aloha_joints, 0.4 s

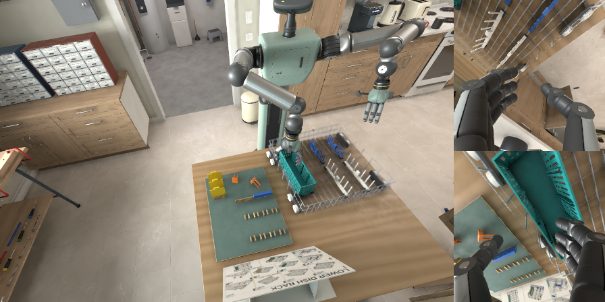R joints 107 17 -119 92 -65 10 93, 572 -86 166, 9 -1 -100, 32 95 1, 80, tips 0 -50 145, 23 47 146, 0 48 146, -23 48 147. L joints 134 69 -120 128 -82 5 107, 471 344 300, 28 0 -96, -73 64 -21, 35, tips 0 27 145, 23 -26 146, 0 -26 146, -23 -26 147. Torso joints 835. Base. Camera 1220 -366 1014, -66 -3 -75, 6 99 -10
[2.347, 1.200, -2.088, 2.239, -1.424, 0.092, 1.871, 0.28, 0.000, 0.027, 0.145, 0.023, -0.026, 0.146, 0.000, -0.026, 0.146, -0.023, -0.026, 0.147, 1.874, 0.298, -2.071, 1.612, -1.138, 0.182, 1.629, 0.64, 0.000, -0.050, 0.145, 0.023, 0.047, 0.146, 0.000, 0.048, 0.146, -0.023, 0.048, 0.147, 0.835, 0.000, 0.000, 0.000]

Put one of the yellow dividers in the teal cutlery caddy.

[2.349, 1.201, -2.088, 2.238, -1.426, 0.094, 1.869, 0.28, 0.000, 0.028, 0.145, 0.023, -0.026, 0.146, 0.000, -0.026, 0.146, -0.023, -0.026, 0.147, 1.890, 0.570, -2.102, 1.704, -1.151, 0.145, 1.756, 0.41, 0.000, -0.039, 0.145, 0.023, 0.028, 0.147, 0.000, 0.029, 0.147, -0.023, 0.031, 0.146, 0.834, 0.000, 0.000, 0.000]
